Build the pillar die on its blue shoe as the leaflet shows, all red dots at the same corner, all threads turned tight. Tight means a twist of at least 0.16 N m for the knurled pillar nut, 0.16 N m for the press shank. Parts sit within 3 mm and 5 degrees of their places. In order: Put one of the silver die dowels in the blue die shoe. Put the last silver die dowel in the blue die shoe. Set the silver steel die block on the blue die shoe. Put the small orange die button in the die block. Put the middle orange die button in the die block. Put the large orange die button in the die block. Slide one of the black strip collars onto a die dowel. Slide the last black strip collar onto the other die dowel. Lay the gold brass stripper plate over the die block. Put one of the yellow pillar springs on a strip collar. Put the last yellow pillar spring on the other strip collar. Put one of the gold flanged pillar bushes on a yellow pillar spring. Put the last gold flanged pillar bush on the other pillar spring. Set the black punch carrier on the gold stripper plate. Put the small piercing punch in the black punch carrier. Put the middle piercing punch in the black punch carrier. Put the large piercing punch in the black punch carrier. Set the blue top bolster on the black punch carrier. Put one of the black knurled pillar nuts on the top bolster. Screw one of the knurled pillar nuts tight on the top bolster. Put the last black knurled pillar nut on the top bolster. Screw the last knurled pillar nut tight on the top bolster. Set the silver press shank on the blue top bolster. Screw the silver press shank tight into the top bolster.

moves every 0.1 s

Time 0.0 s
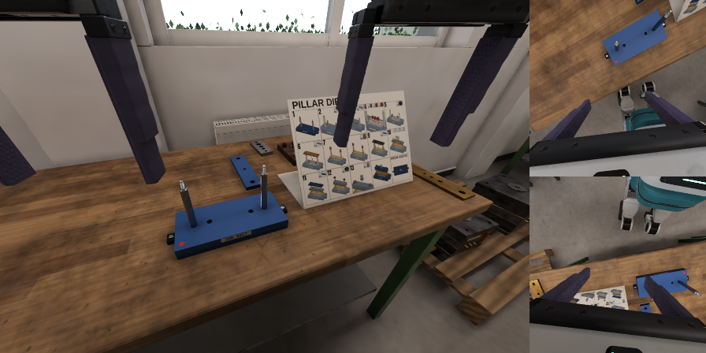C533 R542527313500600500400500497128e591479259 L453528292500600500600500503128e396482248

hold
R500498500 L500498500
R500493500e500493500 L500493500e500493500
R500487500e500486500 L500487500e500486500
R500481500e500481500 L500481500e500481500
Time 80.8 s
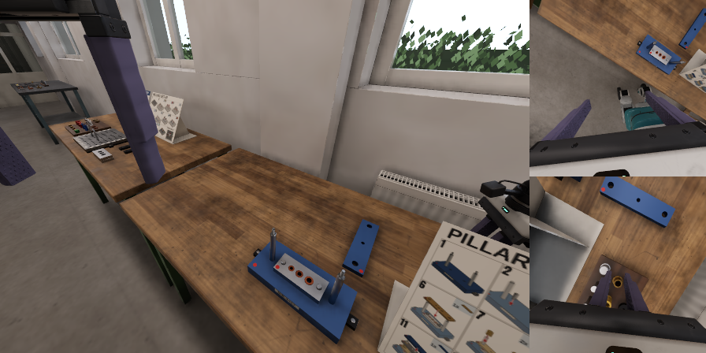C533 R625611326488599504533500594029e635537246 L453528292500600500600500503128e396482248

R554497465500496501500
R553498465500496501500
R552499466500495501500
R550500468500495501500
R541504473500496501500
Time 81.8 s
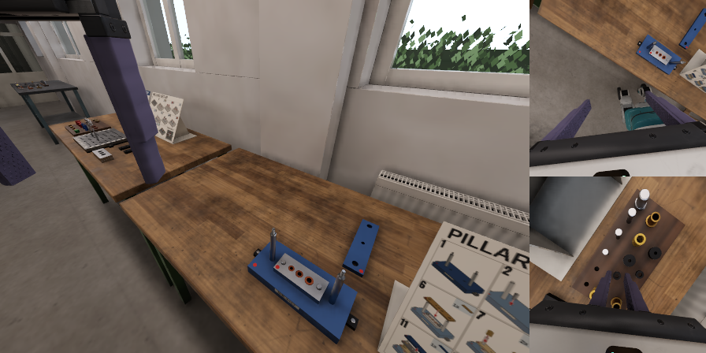C533 R666616299483598504521500598029e637542234 L453528292500600500600500503128e396482248

R500504501
hold
R500500500
hold
R500501500
R500508500
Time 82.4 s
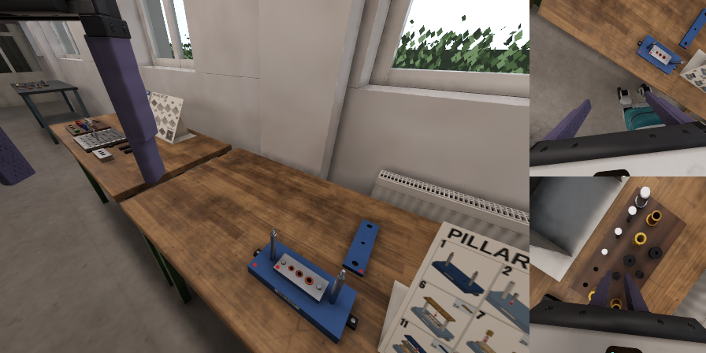C533 R666617299483598504521500598029e637542234 L453528292500600500600500503128e396482248

R500515499
R500517499
R500514500500500500470
R500508500
hold
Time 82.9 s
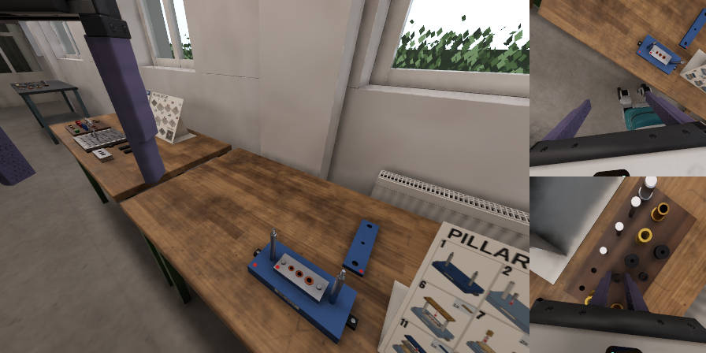C533 R666624299483598504521500598029e637542235 L453528292500600500600500503128e396482248

hold
R500500500
hold
R500498500
R499490501
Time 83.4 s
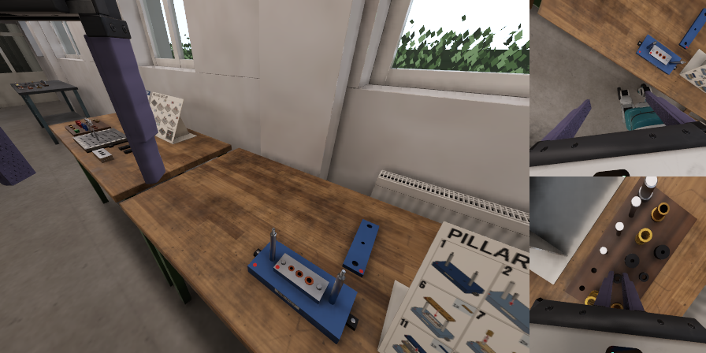C533 R666624299483598504521500598019e637542235 L453528292500600500600500503128e396482248

R498481502
R493474506
R487470511
R478475520
R469483528
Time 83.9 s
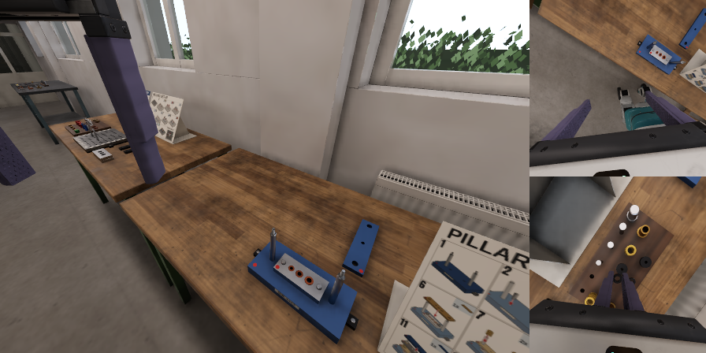C533 R659611306483599504522500598019e637541235 L453528292500600500600500503128e396482249

R461492535e497490520 Le500500500
R456498539
R454499542
R452502541
R452501542
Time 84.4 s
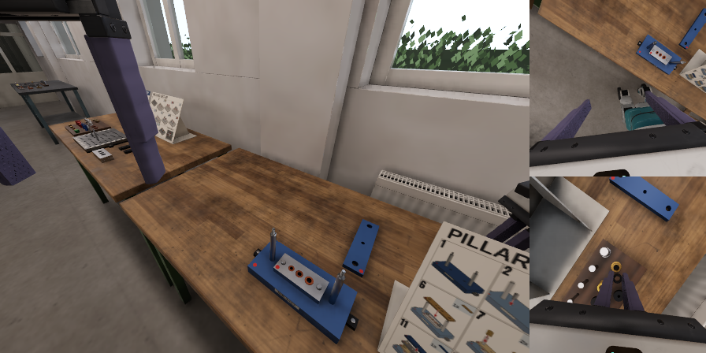C533 R637610325483599503521501598019e634536250 L453528292500600500600500503128e396482248

R452501541
R450501537
R447501533
R444501528e482492530
R442501523
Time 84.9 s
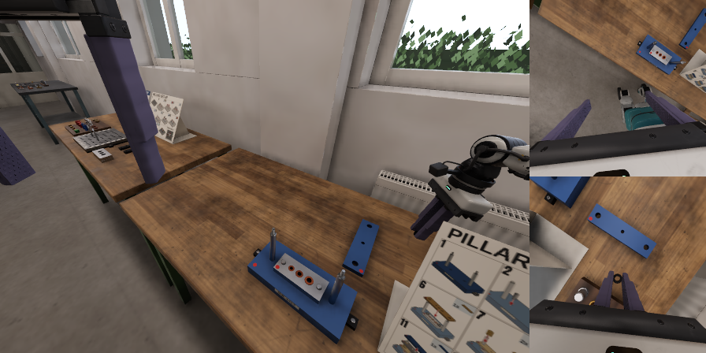C533 R605610345483599503521500598019e624532268 L453528292500600500600500503128e396482248

R440500518
R438501511
R438501504
R438501499e484494517
R438501493e484492515
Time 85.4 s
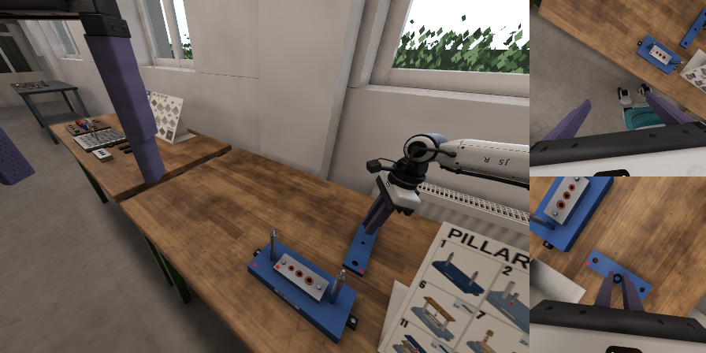C533 R571611349484599504521500598019e615529279 L453528292500600500600500503128e396482248

R439501488e484492514
R440501483e484493513
R440501480e482494514
R441501478e479493515
R441501478e475492516
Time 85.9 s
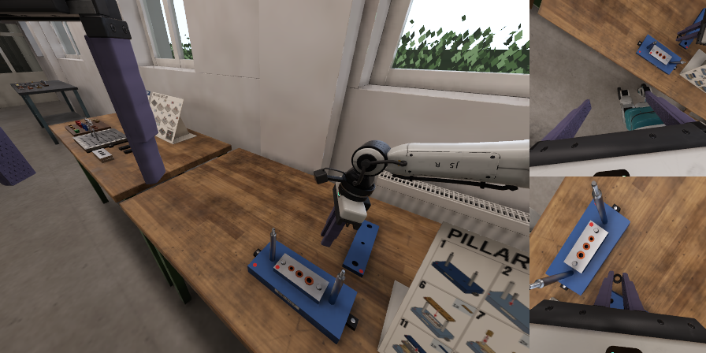C533 R538612338484599504521500598019e605525287 L453528292500600500600500503128e396482248

R442501479e471493517
R444501480e469495517
R452500482e471495514
R462501485
R475503491
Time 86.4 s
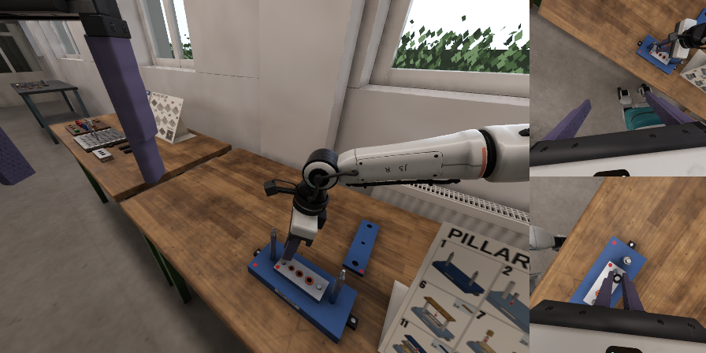C533 R512612329483599504521500598019e589522295 L453528292500600500600500503128e397482248

R487506495
R495507499
R499506500
R500504500
R501503500
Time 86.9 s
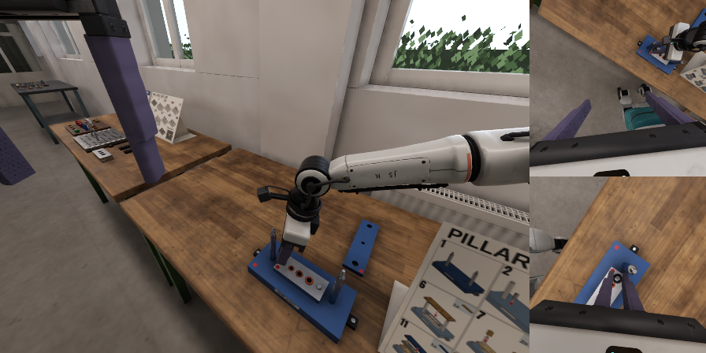C533 R510615328483598504521500598019e586523296 L453528292500600500600500503128e396482248

hold
R500501500
hold
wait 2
R501502501
R501504501
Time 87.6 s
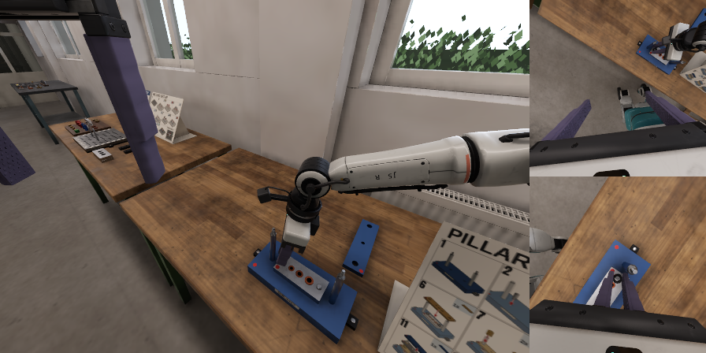C533 R510616328483598504521500598019e586524297 L453528292500600500600500503128e396482248

R500506501
R500506500
R500505500
R500505500
R500504500
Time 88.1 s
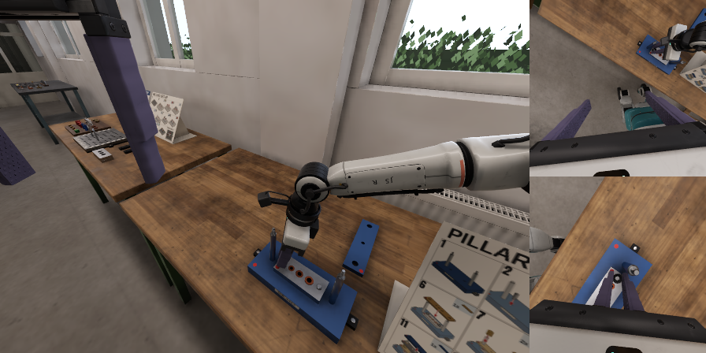C533 R510619328483598504521500598019e586525297 L453528292500600500600500503128e396482248

hold
hold
R500500500500500500510
hold
hold
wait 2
